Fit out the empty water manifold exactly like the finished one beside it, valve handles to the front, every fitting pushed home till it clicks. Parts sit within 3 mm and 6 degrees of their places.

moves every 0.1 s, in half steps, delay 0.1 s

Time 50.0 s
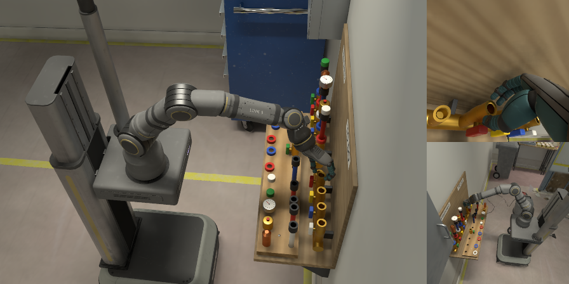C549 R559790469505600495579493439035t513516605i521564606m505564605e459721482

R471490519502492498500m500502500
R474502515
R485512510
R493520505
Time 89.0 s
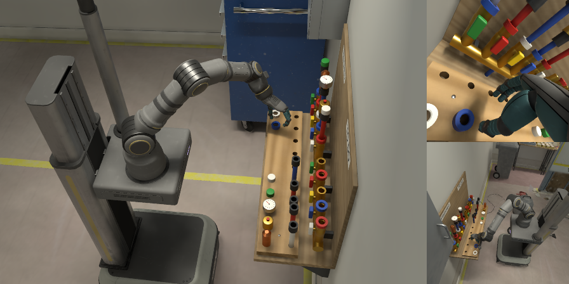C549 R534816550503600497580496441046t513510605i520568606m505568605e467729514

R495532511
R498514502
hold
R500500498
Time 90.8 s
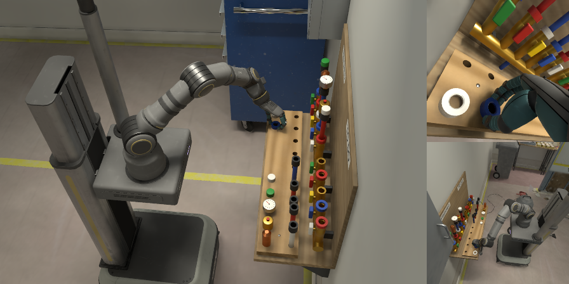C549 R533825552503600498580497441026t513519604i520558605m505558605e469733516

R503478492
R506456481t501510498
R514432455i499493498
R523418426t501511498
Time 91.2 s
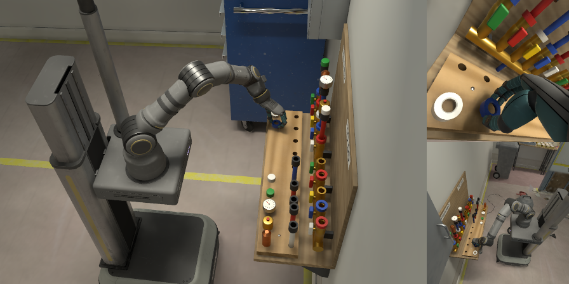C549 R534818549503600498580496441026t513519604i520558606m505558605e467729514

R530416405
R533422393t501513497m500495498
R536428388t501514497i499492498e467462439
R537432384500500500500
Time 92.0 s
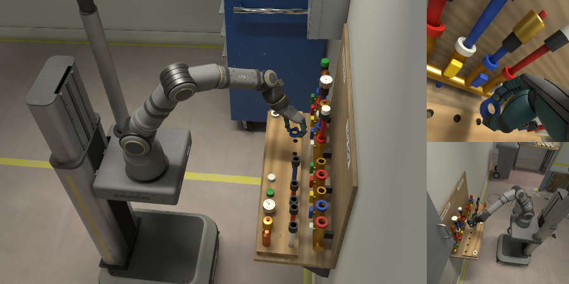C549 R547793511503600498581497441025t513519604i520558605m505557605e457717495

R547446381
R551452381
R554466390
R555482402
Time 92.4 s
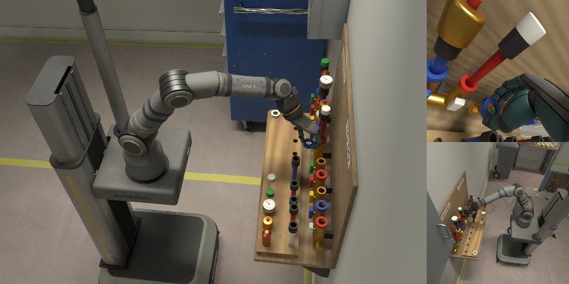C549 R556785491503600498581497441025t513519604i520558605m505557605e458718489

R543508431
R527526459
R512524483
hold
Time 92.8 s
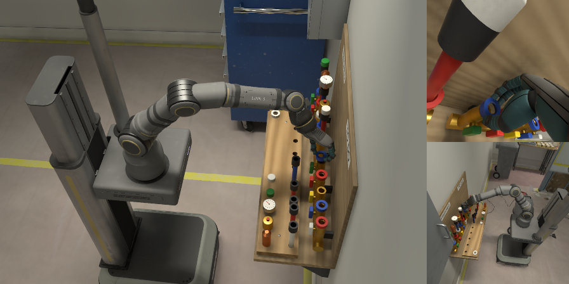C549 R562787482502600498581497441025t513519604i520558605m505557605e462722486

hold
R500500498
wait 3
R500500498502500498500
R500504498504500499500e500502488
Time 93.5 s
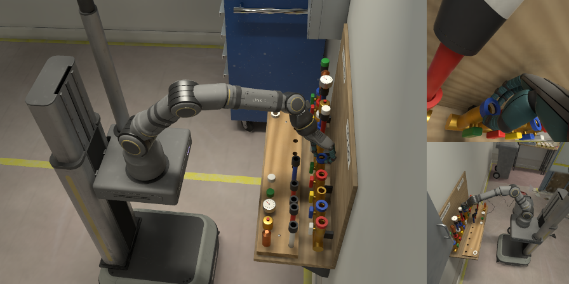C549 R562788482503600498580496441025t513519604i520558605m505557605e462722486

R500510498
R498516498
R498518498
R500516500
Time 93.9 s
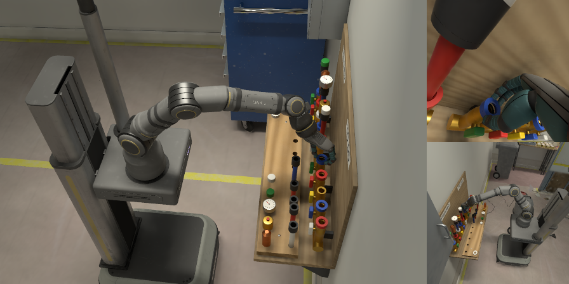C549 R562790481503600499580497441025t513519604i520558605m505557605e462723484

R500510500
hold
hold
R500502498
hold
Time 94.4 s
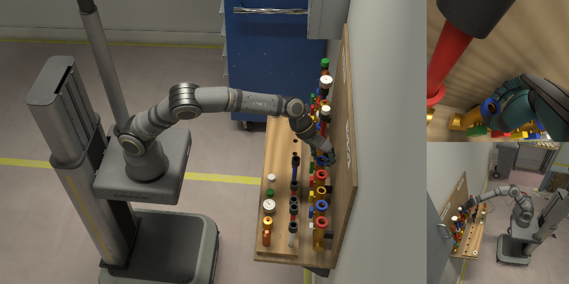C549 R562791481503600499580497441025t513519604i520558605m505557604e463723484

Rt502510498i499494499m500497499
Rt500504500i500498500m500499500
R500500500t500499500i500501500m500501500
Rt500499500i500501500m500501500
R500498498t500498500i500502500m500502500
R500498498t500498500i500502500m500502500
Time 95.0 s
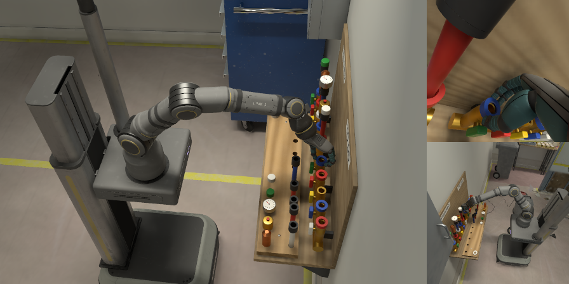C549 R562791481503600499580497441029t513518605i520560606m505559605e463723484

R500492498t500494500i500506500m500506500
R500476500t500492500i500508500m500508500
R498460502t500494500
R482456514
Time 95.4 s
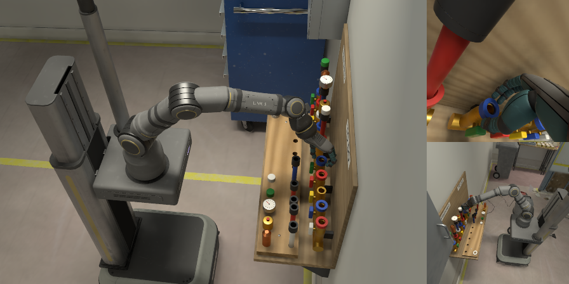C549 R562789481503600499580497441041t513512605i520566606m505566605e462722484

R466464532
R448488562
R439510585
R439530599
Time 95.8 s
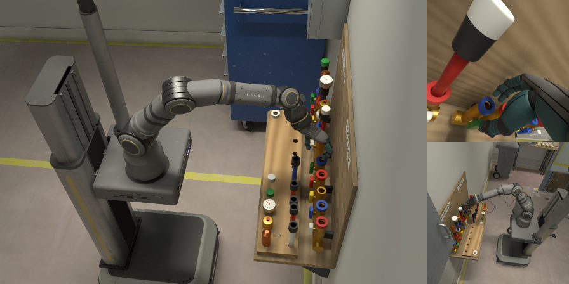C549 R555784489504600499580497441045t513510605i520568606m505568605e456717488

R446540606
R454546611
R460548614
R466550615500500502500e522514533
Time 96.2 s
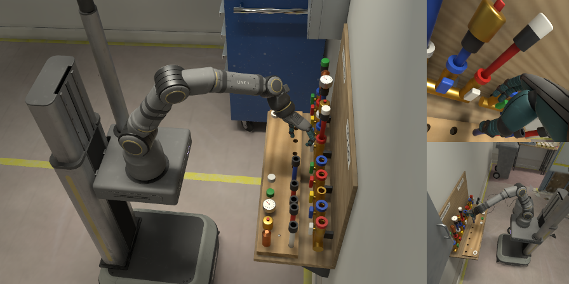C549 R546791508504600499580497441045t513510605i520568606m505568605e454715495

R469550615e532522534
R473550616
R477550616498498500500
R479552616
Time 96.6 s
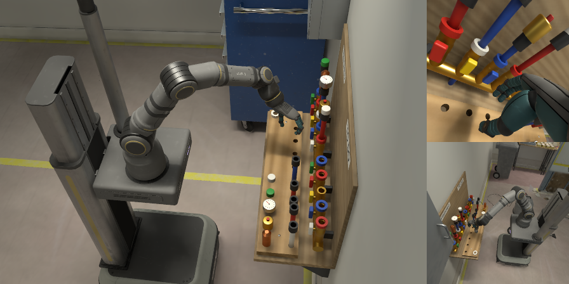C549 R541800528503600499580497441045t513510605i520568606m505568605e460720502

R482552615
R482554615500500500500
R482554613
R482554611
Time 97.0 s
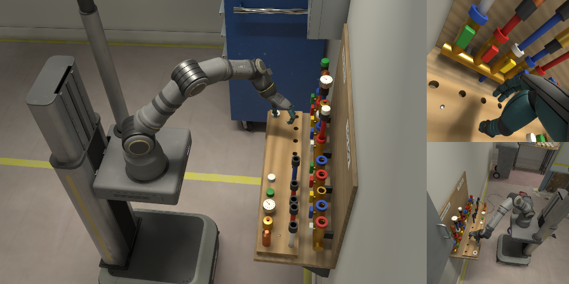C549 R537809549503600498581496441045t513510605i520568606m505568605e467728513

R481554600
R485550575
R488542547
R495526522e508524513
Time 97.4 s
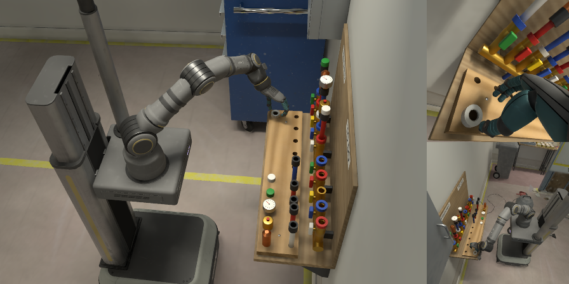C549 R534819565503600498581496441045t513510605i520568606m505568605e470738523

hold
hold
hold
hold
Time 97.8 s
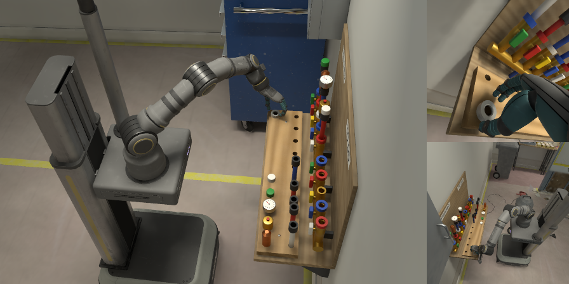C549 R534821567503600498581496441045t513510605i520568606m505568605e470739524

hold
hold
R500498496
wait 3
R498508498t500504500i500497500m500498501
R498518498t500506500i500495500m500495501
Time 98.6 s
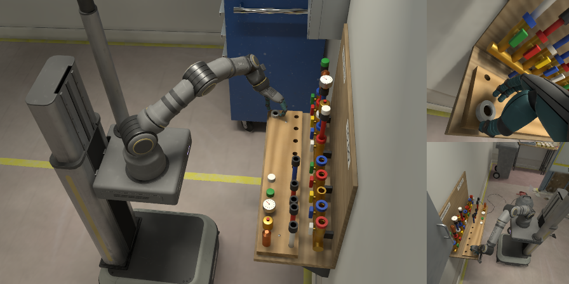C549 R534821567503600498581496441045t513510605i520568606m505568605e470739523

R498520500t500506500m500495500
R500514500t500505500i500494500m500494500
Rt500504500i500494500m500494500
Rt500504500i500494500m500495500
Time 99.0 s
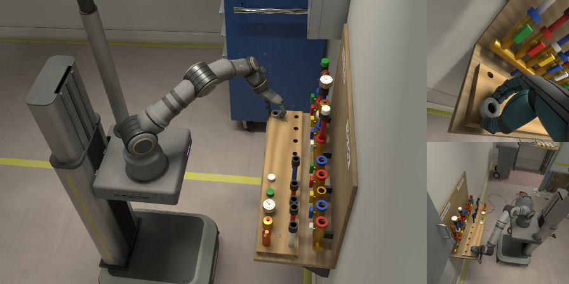C549 R534824567503600498581497441033t513516605i520562606m505562605e471740524

Rt500504500i500494500m500494500
Rt500500499i500498500m500494500
Rt500503499i500497499m500499499
R500500498t501509498i499496498m500498498
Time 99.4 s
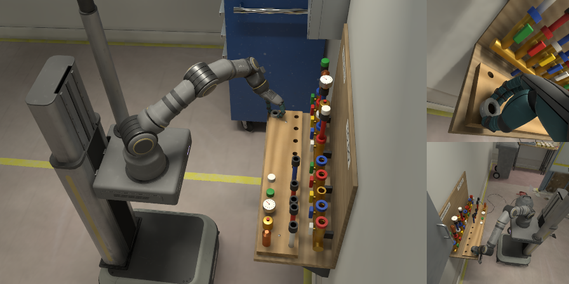C549 R534824567503600498581496441028t513516605i520558606m505557606e471740524

Rt501515497i499494498m500496497
R500496496m500495498
R502480486
R505460472i499493499
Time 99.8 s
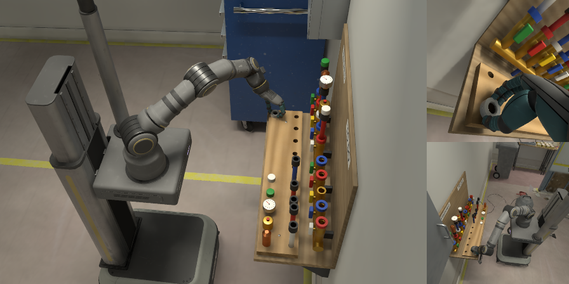C549 R534824567503600498581496441026t513519604i520558605m505557605e471740524

R511442441
R519434414
R522434390t501513497
R525436380t501514497i499492498
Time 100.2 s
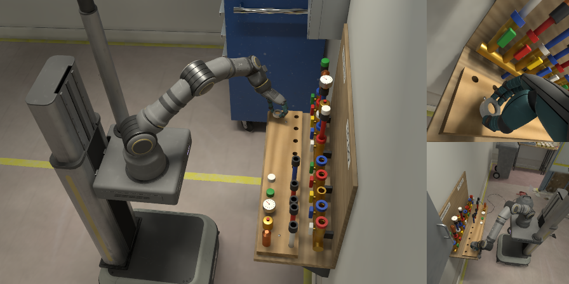C549 R536815556503600498581496441026t513519604i520558606m505557605e468730515

R526442376e471448428
R526444376e470456432
R526446374
R526446374
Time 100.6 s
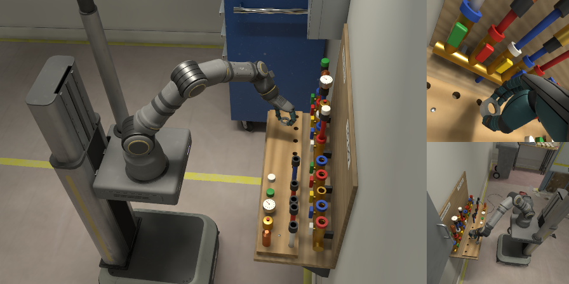C549 R541804535503600498581496441026t513519604i520558606m505557605e462721503

R526448374
R526450372
R526452372
R526454372
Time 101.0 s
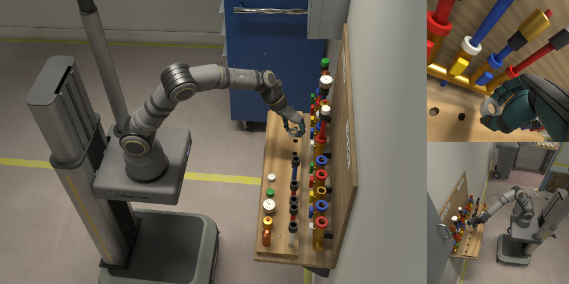C549 R545796513503600498581497441026t513519604i520558606m505557605e456716495

R526454372
R526454372
R526458370
R526462370e498508453
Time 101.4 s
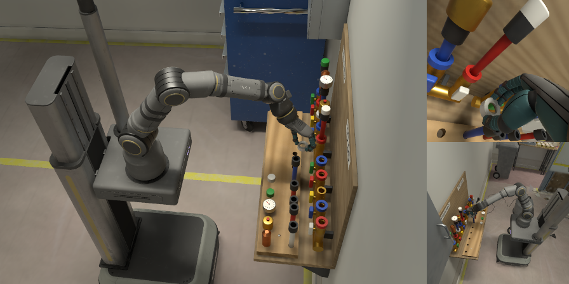C549 R550787490503600498581497441026t513519604i520558606m505557605e453715488

R527468368
R527476368
R526490374
R524506388
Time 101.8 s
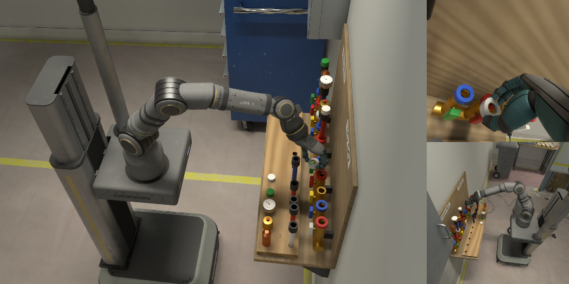C549 R555782467503600498581497441026t513519604i520558606m505557605e455718479

R518524420
R510536453
R504530480
R501516494
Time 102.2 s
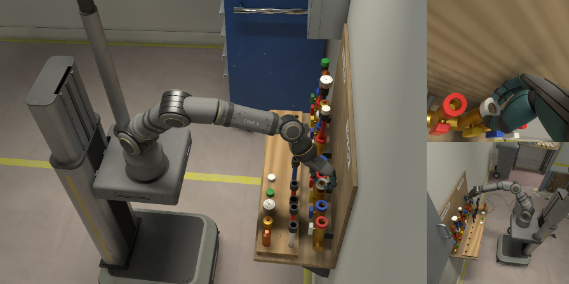C549 R558786454503600498581497441026t513519604i520558606m505557605e458722475

hold
hold
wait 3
R500500502
hold
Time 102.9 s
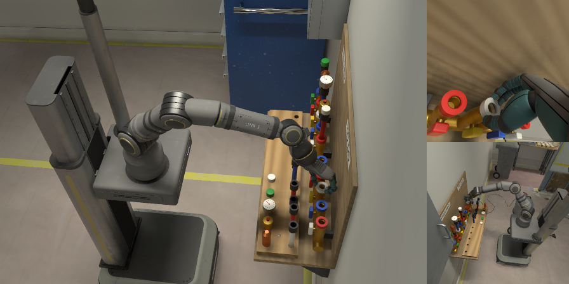C549 R558788454503600498581496441026t513519604i520558606m505557605e458722475

hold
hold
R498502498
R499504496
R499510496
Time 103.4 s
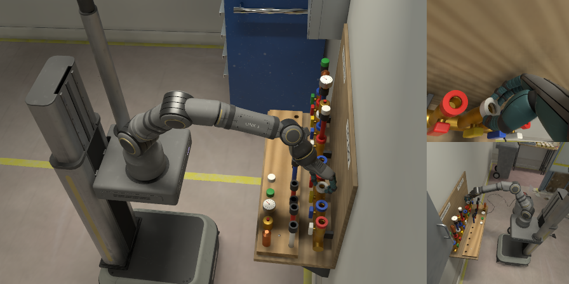C549 R558788454503600498581496441026t513519604i520558606m505557605e458722475

R500516498
R500518500t502513497
R500516500
hold
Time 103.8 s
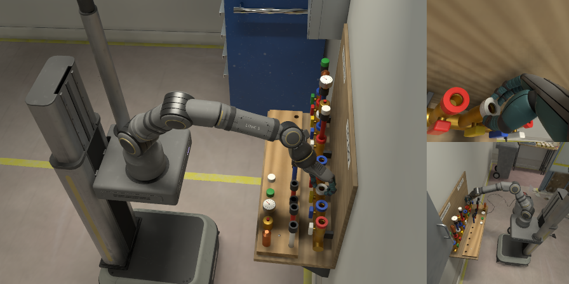C549 R558791454503600498581496441026t513519604i520558606m505557605e458723475

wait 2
Rt501507499i499496499m500497500
R500500498t499500500i500499500m500499500
Rt500499500i500501500m500501500
R500498498t500498500i500502500m500502500
Rt500498500i500503500m500503500
R500494500t500498500i500503500m500503500
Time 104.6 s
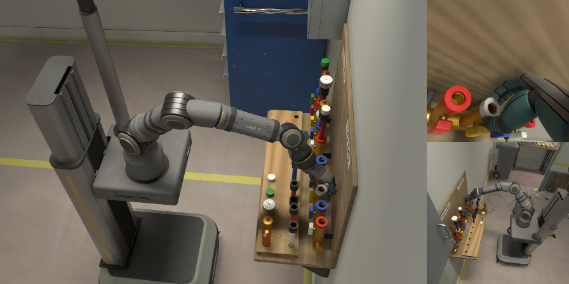C549 R558791454503600498581496441030t513517604i521560606m505559605e458723475

R500476500t500493500i500509500m500508500
R496460501500502498500t500495500m500508500
R479456505500508498500t500496500i499505500
R459468509500516498500
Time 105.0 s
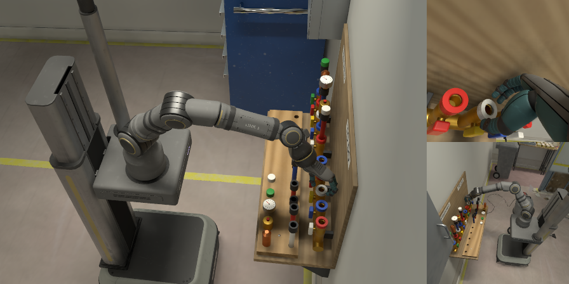C549 R557787454504600498580496441043t513512604i521568606m505567605e456721476

R446488513498526500500e465466526
R440510515496534500500
R438536514496540500500
R438560514496538498500
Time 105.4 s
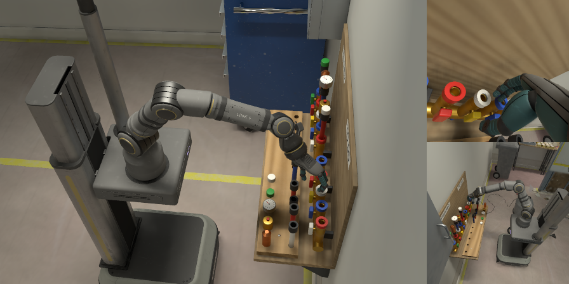C549 R548786456504600496570494429044t513511604i520568606m505568605e451715481

R448584512498528498500
R463598507500516500500
R477592503
R490572503
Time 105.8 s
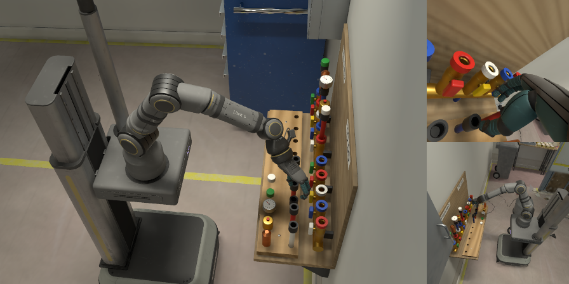C549 R539800458504600494557493418044t513511604i520568606m505568605e453716484

R496542501
hold
hold
hold
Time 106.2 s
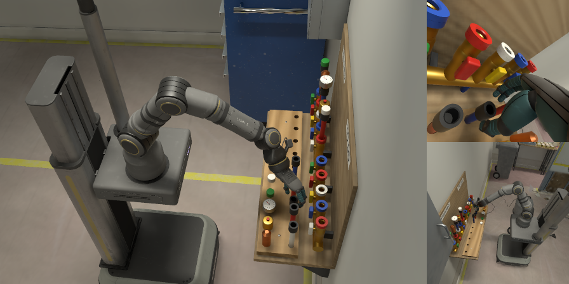C549 R539807458504600495557493418044t513511604i520568606m505568605e455717484

R500510500t500503500i500497500m500497500
R500518500t500506500i500495500m500495500
R500520500i500495500m500495500
R500514498t500505500i500494500m500495500
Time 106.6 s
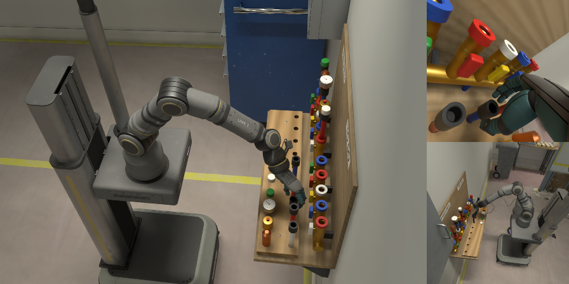C549 R539810458504600495557493418036t513515605i520564606m505564605e456718484

Rt500504500i500494500m500495500
Rt500504500i500494500m500495500
Rt500504500i500493500m500495500
Rt500504500i500493500m500495500
